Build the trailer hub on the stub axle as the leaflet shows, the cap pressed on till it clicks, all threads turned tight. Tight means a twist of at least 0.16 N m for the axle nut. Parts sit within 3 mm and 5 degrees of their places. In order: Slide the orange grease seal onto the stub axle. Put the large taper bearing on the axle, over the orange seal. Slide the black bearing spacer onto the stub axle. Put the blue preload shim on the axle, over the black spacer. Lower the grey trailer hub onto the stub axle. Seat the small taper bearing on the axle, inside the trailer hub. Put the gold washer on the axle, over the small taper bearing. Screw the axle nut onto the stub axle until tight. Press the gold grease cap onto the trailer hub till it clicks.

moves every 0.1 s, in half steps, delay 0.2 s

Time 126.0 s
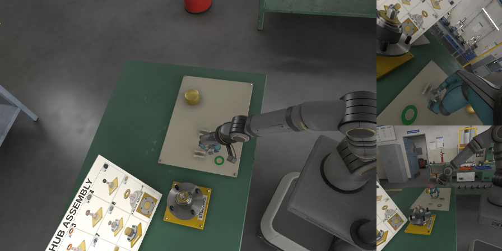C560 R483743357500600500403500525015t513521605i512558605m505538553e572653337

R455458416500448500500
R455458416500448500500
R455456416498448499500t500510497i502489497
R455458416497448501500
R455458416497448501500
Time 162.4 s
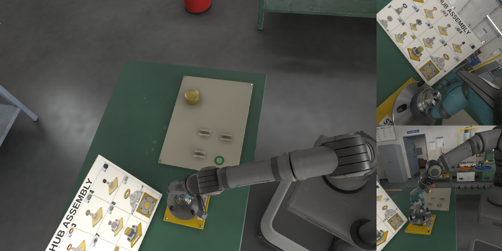C560 R461733318500600500404500527027t513512604i513567605m506537562e562662316

Rt500506500i500494500
Rt500511500i500489500
Rt500512500i500488500
Rt500503500i500494500
Rt501510497i501491497
Rt503526491i504476490m500500498
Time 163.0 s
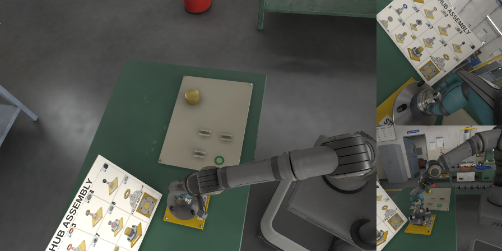C560 R461733317500600500404500528017t512518605i513558606m506537562e562662316

Rt504539482i506466481m500500497
Rt504533486i504472486
Rt504531487i503473487m500500497
Rt504527490i503477490
Rt504521494i503483494m500500497
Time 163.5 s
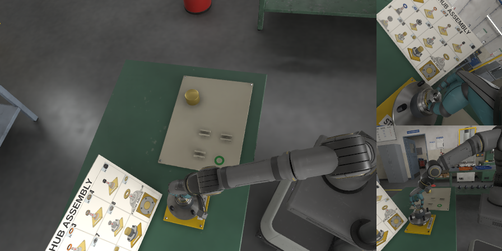C560 R461734317500600500404500528014t512519604i513556605m506537559e562662316

Rt503517496i502487496
Rt503520495i502484495m500500498
Rt503519495i502485495m500500498
Rt502518495i502486495m500500498
Rm500500498
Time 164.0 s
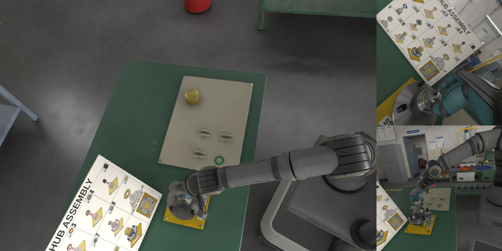C560 R461734318500600500404500528015t512519604i513556605m506537555e562662316

Rt502518495m500501498
Rt503522494i503482494
R501498503500504500500t504528490i504476490
R501498503500520500500t504532488i504473488
R499498502500536500500t505535485i504470485
R500498500500552500500t506538482i502467481
R499498502500558500500t507535484i503469484
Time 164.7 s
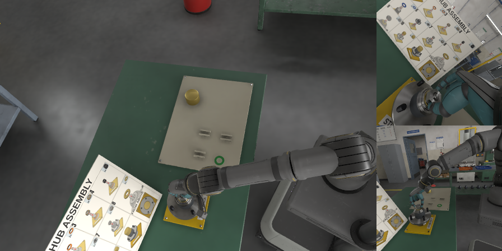C560 R461734318500600500405500532015t511519604i516556605m506538552e561663314

R500498504500562500500t507532487i504473487
R500498504502562501500t508532486i504472486
R500498504502562501500t507526491i503478491
R499498502502560501500t505519494i502485495m500500499
R499498502500560500500t504524492i503481493
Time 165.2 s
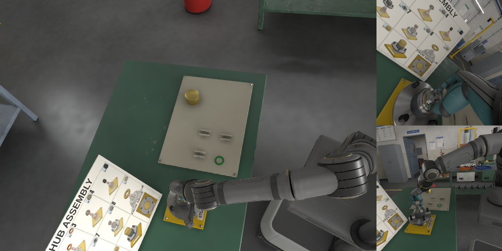C560 R461734318500600500425500566015t512519604i513556604m506538552e559670305

R499498502500562500500t504528490i503477491m499500500
R499498502500562500500t505531488i504473488m500500501
R501498503500562500500t507535485i506470485
R500498504500562500500t509538482i507467482
R500498504500558500500
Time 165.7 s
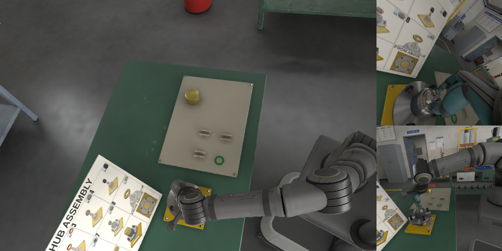C560 R461734317500600500459500591014t510520604i513556604m505538552e552680301

R501498503500542500500
R501498503500524500500
R503498503
hold
Rt514537482i505468483
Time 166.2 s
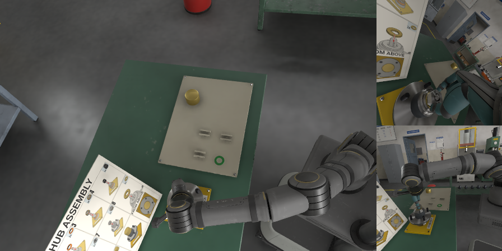C560 R461734318500600500488500599014t506520603i514555604m506538553e545687303

hold
Rt508521494i502482494
Rt499500500i499500500
Rt499499500i499501500
Rt500499500i499501500
Rt501499500i500501500
Rt500498500i500502500
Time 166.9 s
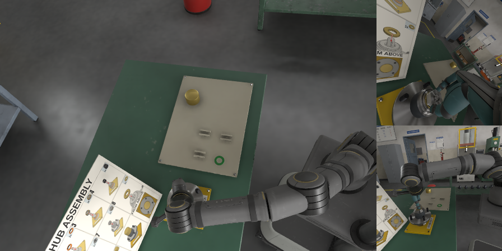C560 R461733318500600500488500599018t506517604i514558605m506538553e545687303

Rt503492500i500510500m500499504
Rt505493500m500498506
Rt505496500i499506500m500498506
Rt503500500i499501500m500500505
Rm499501504
Rt502501501
